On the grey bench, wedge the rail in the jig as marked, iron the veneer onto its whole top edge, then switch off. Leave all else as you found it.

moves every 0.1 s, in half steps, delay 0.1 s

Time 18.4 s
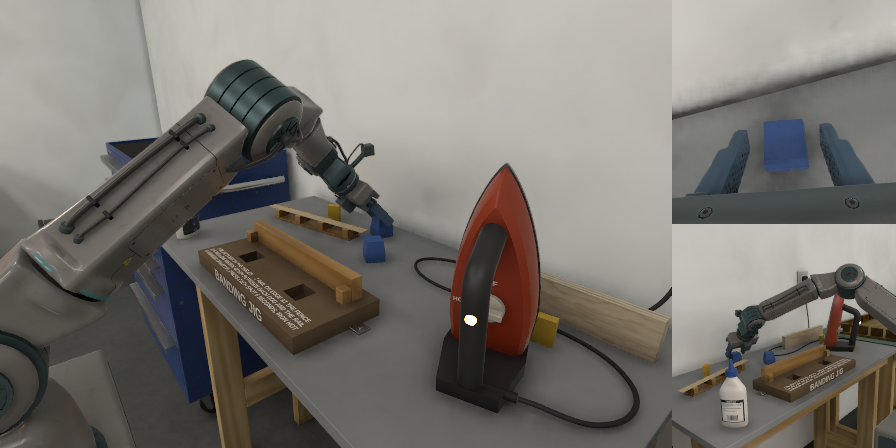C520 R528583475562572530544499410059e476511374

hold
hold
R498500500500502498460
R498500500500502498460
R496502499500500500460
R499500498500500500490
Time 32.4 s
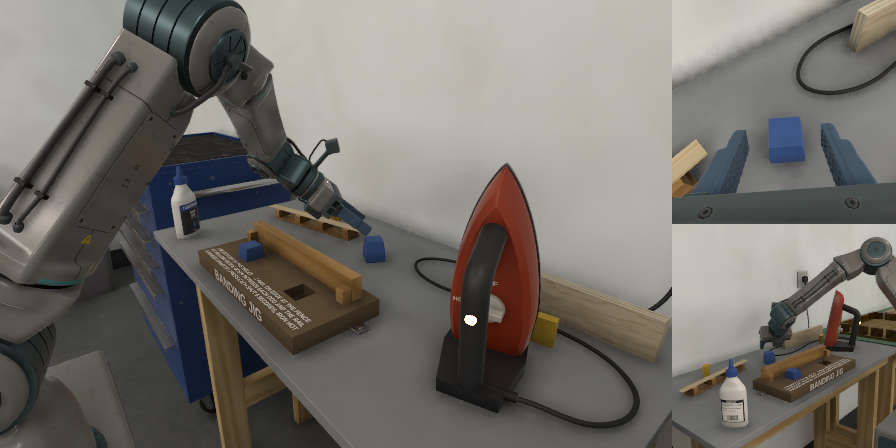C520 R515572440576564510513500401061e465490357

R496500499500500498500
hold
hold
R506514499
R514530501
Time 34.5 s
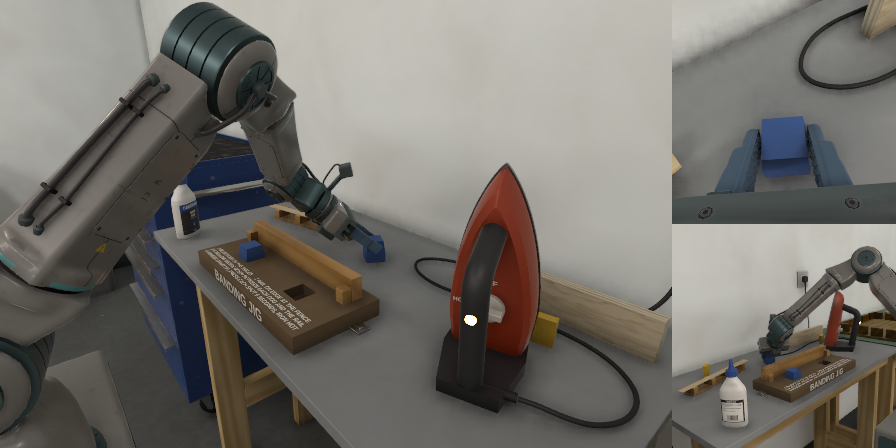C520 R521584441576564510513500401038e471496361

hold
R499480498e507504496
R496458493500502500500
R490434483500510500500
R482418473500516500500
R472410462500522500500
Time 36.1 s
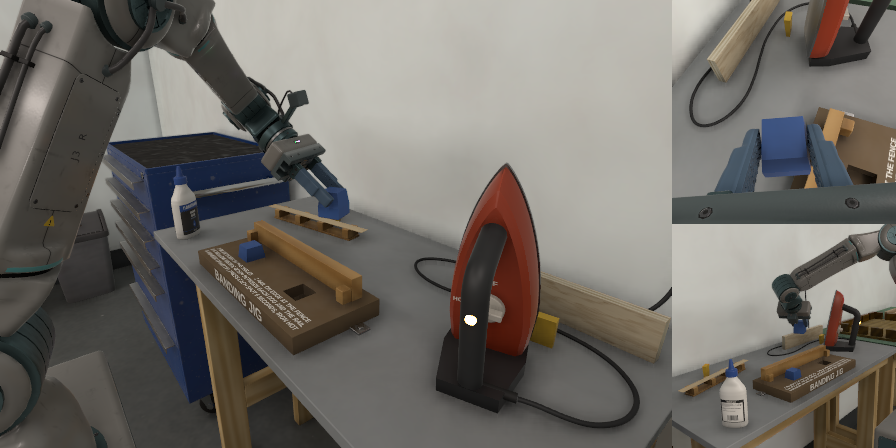C520 R499550410566564460448500415038e449479350

R456530442498536500500e514510510
R456552444500534500500
R457568446500534500500
R463576456500528502500
R471576468500522502500
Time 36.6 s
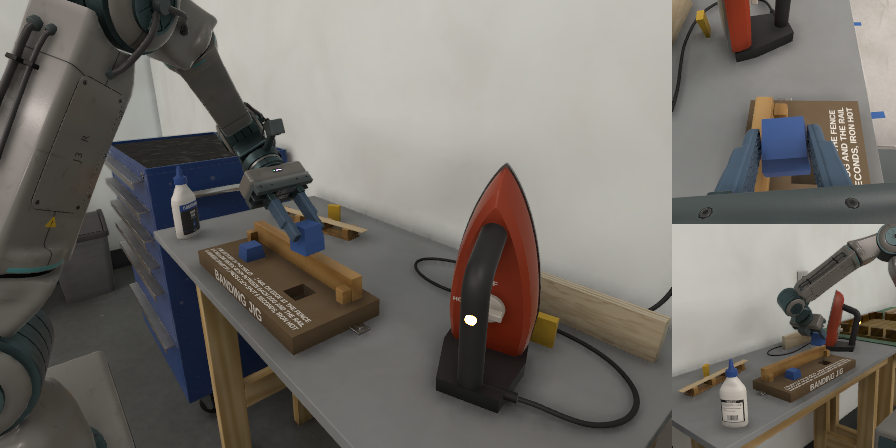C520 R489564396551564442425500434038e451481353

R482564479500514500500
R492548490
R497526495
hold
R498502500
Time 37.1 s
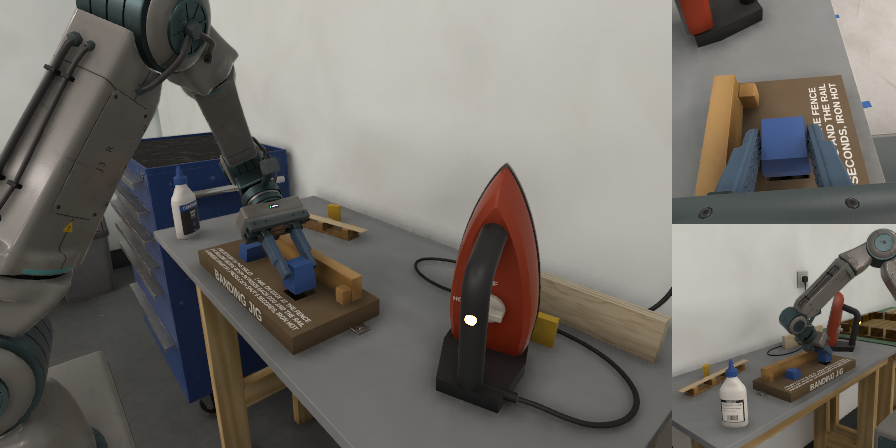C520 R487574393547564439421499439038e455484357

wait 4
R500500500
hold
hold
hold
R497510497502500500500
R497520497
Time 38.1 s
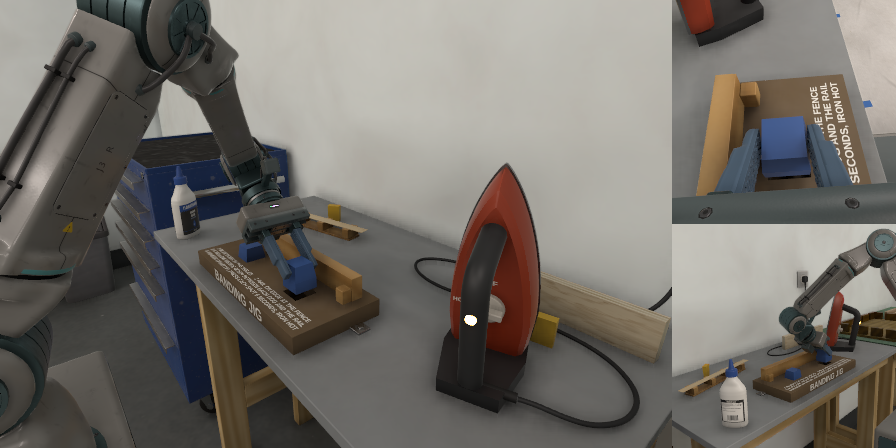C520 R487574393547564439421500439038e456484357

R497526497
R498528500
R499528498e527522515
R499526498
R499516498
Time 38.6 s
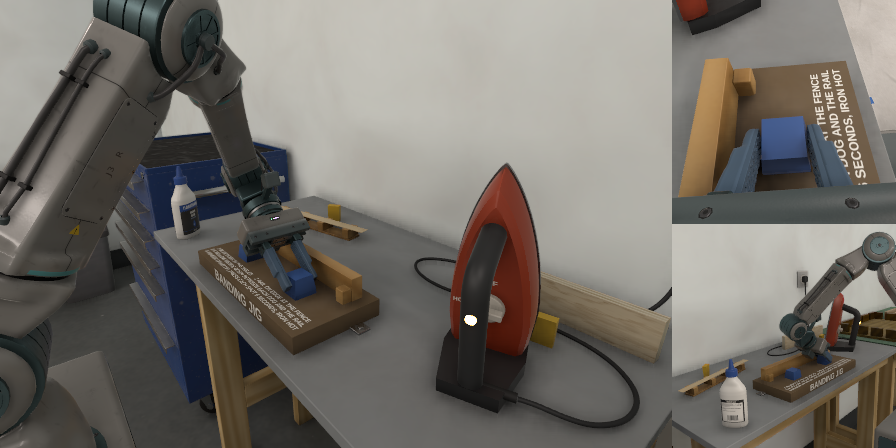C520 R487581393547564439421500439038e459487359

hold
hold
R498502500500500500500
hold
hold
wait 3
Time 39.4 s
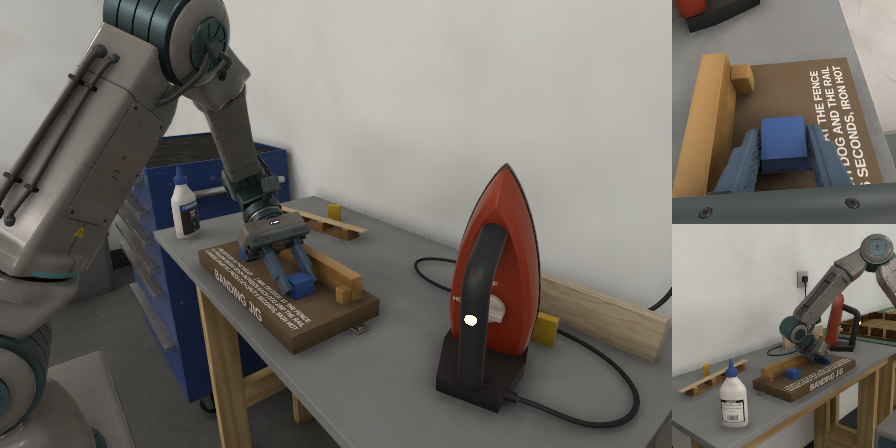C520 R487581393547563439421500439038e459487360

hold
hold
R499502498500500500512
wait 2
R498500500
R498496500
R495482503502500500500
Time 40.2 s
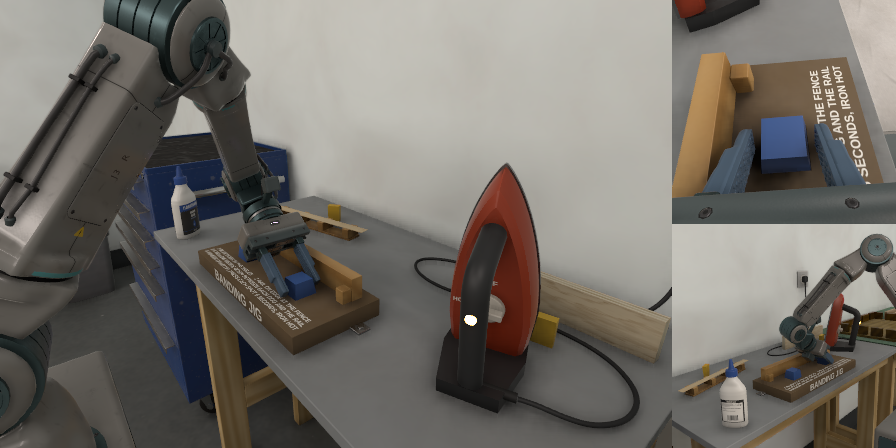C520 R487581393547563439421500439050e459487360

R493466504
R494448507
R500444508
R522454503
R548468497
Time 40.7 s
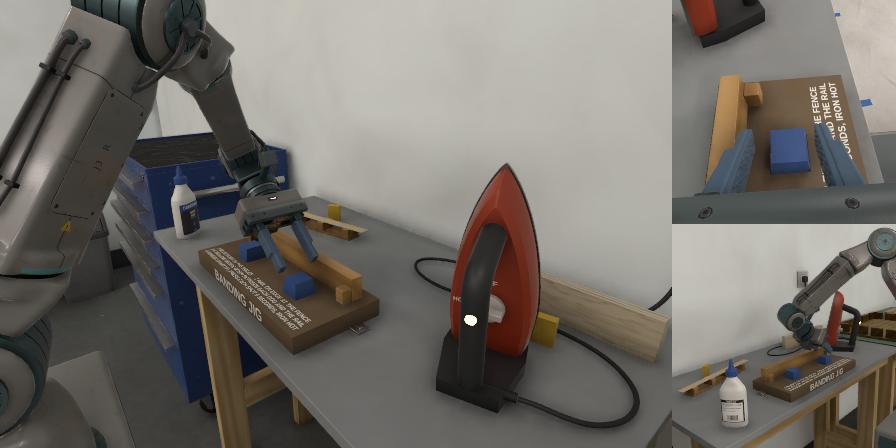C520 R488569395547564439421500439050e454483356

R574478493501500502500
R590482493503500503500
R599484491e546522491
R601488492504500501496
R601492492
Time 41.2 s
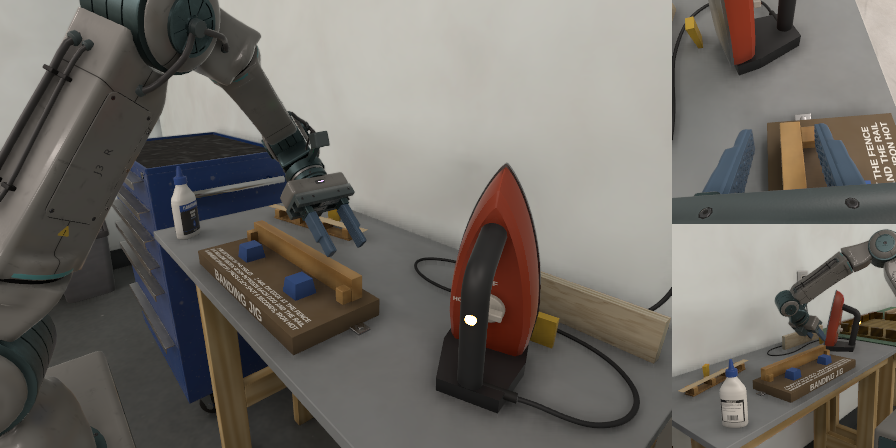C520 R511564394545567440421499439046e461485352

R601494492504498501500
R603496492
R603498492504500501500
R600500494503500503500
R601500492e559554510
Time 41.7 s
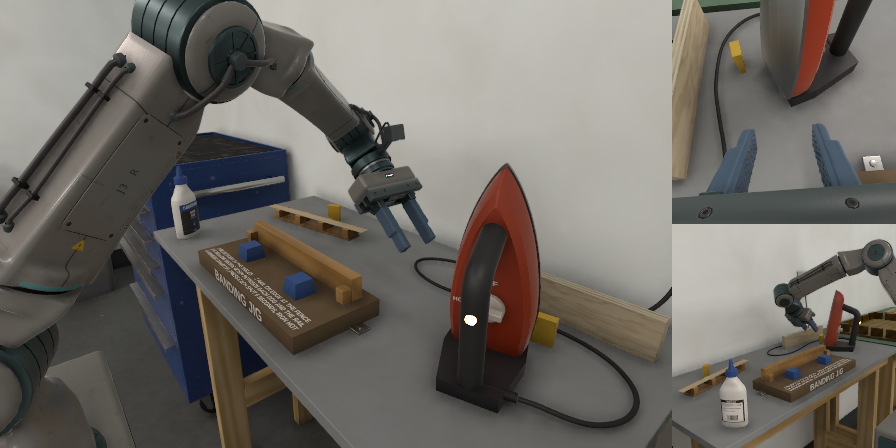C520 R539563393543569442421499439046e472493352

R601500492504498501500e558560514
R601504492e555564520
R600506494504500501500
R600512494
R596516493504498501500
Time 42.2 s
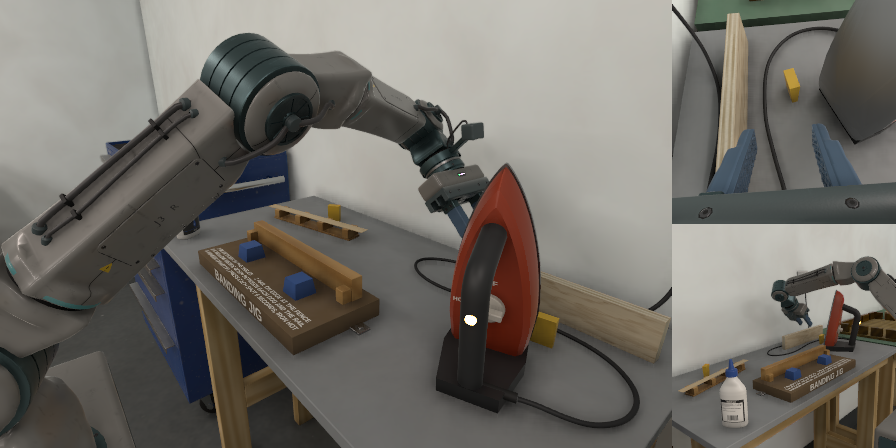C520 R567564391542572444420499439046e485508355

R588516495
R569512496
R546510497
R519506498502500499500
hold
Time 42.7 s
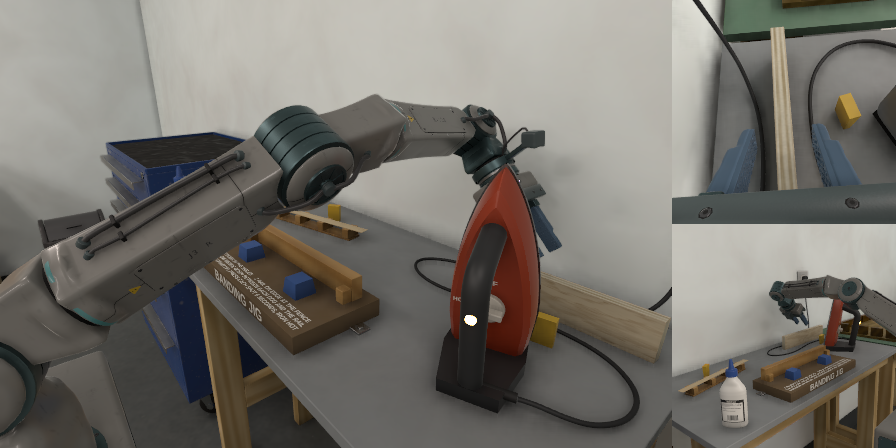C520 R583567391541573445421499439046e492523362

hold
hold
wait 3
R495502497
hold
hold
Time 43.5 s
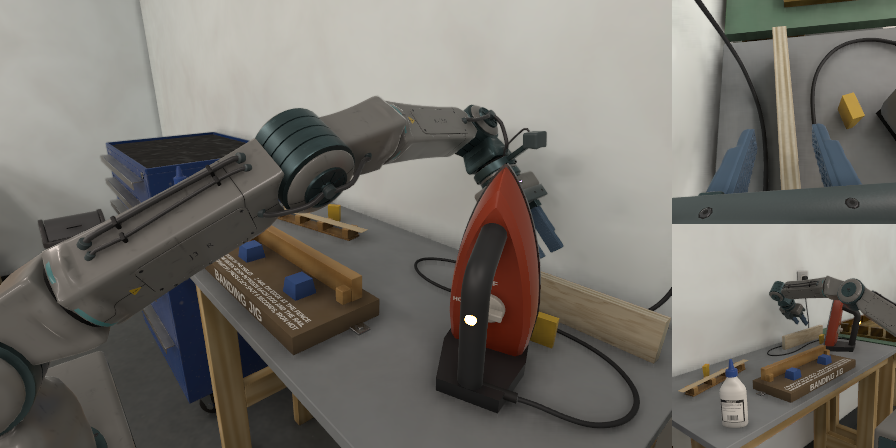C520 R583567391542573446421500439046e492523362

R495502497
R498514493
R501528488
R504540484
R506542483498500500500
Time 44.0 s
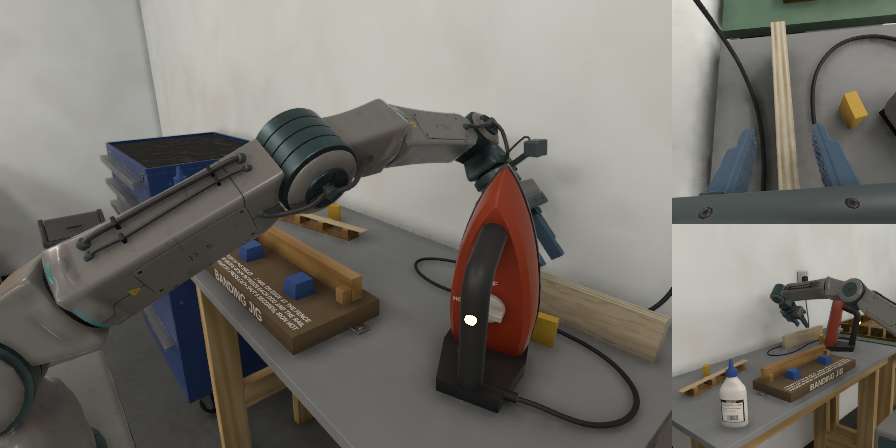C520 R584572389542573446421500439046e492523361

R505538487
R503534488
hold
R497506495
hold
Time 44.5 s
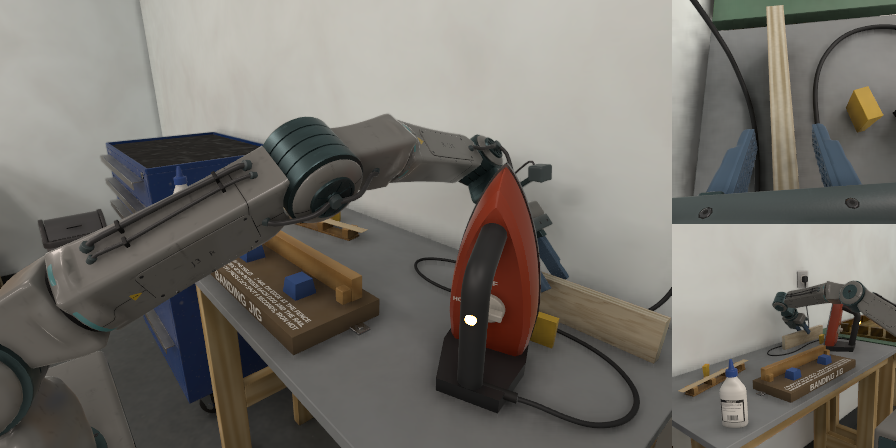C520 R585578387542572445421500439046e494525360

R497500497500500500460
R497500497500500500460
R497502497500500500461
hold
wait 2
R494482499
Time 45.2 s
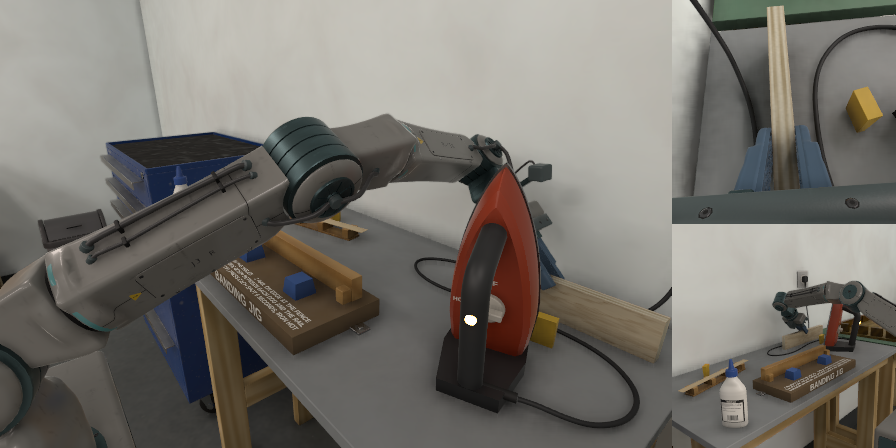C520 R585578387542572445421499439018e494525360

R489460503
R475444519
R460444538e486500525
R442450552
R429458555
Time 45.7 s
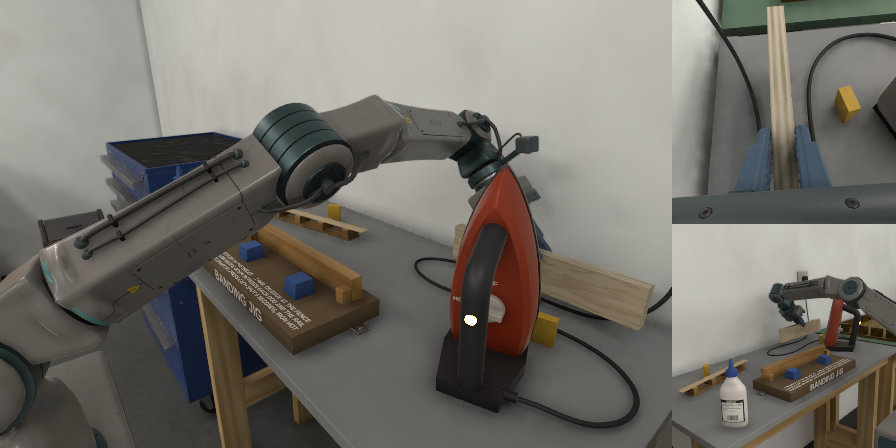C520 R578566394542572445421499439018e490520362

R417468554
R410474550
R407478543
R404480540502500500500
R403484536e473474508
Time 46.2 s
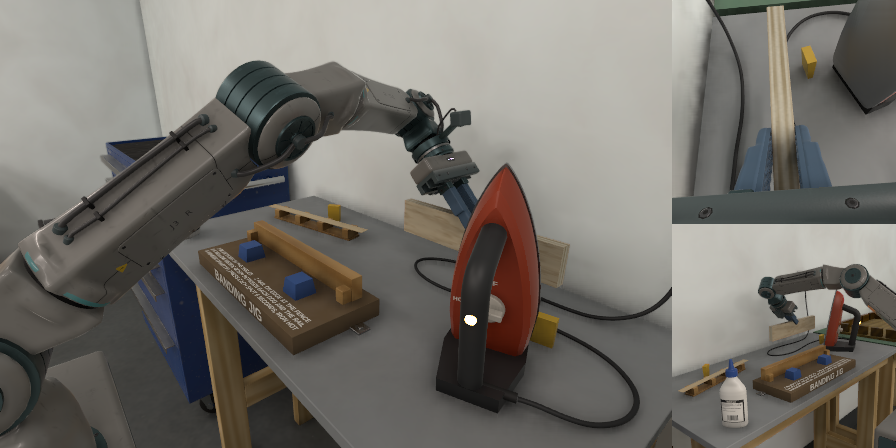C520 R555559407542572445421500439018e480508365

R401484534e476478506
R401486527500500500500
R399486525
R398488522
R396490520
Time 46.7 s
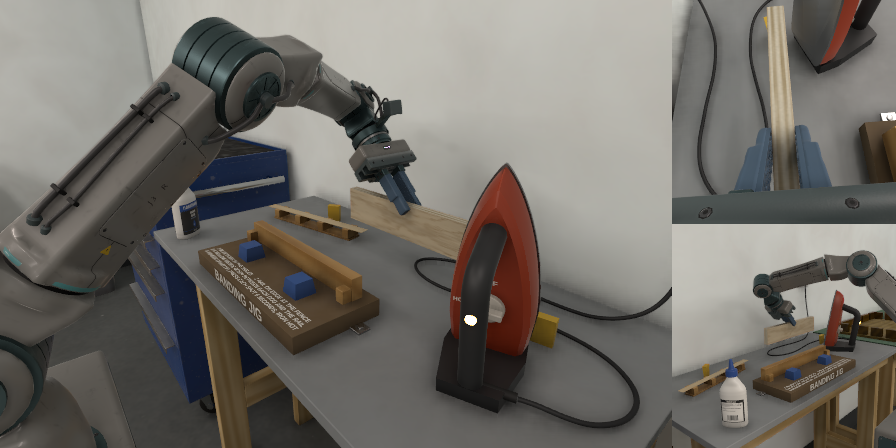C520 R528555415543572446421500439018e470497364

R395492516
R394492511
R396494504e475484502
R395498499
R396500495
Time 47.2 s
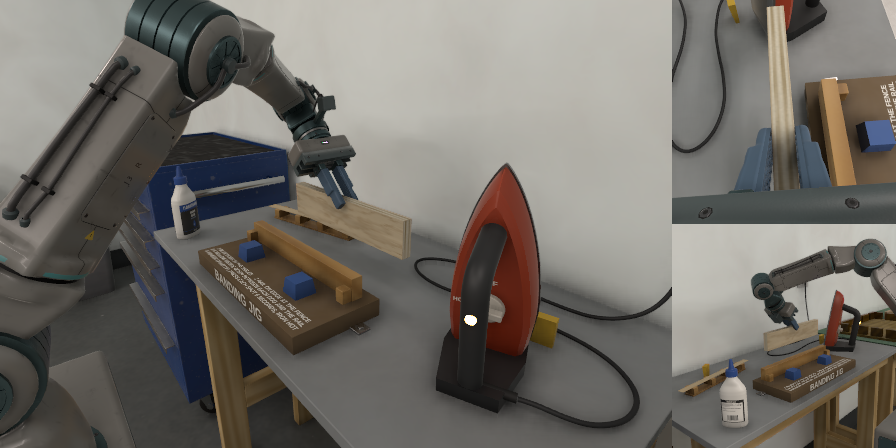C520 R501554417543572446421500438018e460489363

R397502493
R409506492
R428512493
R456524495
R480530497
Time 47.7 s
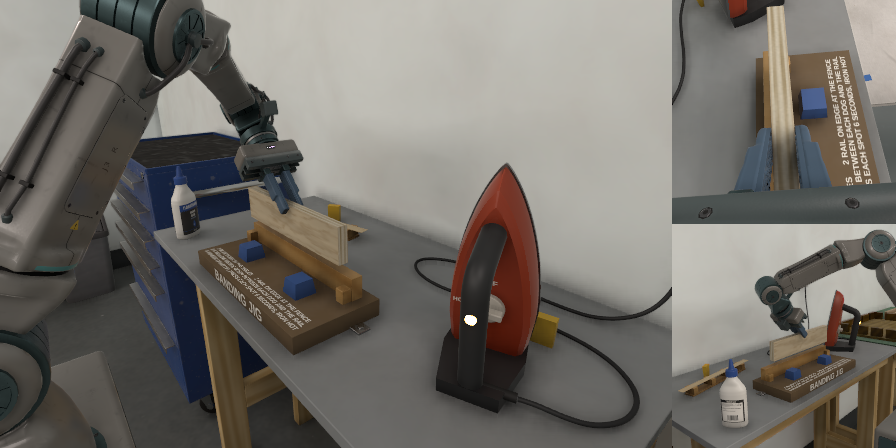C520 R480557416543572446421500439018e452485362

R496522499
hold
hold
hold
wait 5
R500512498
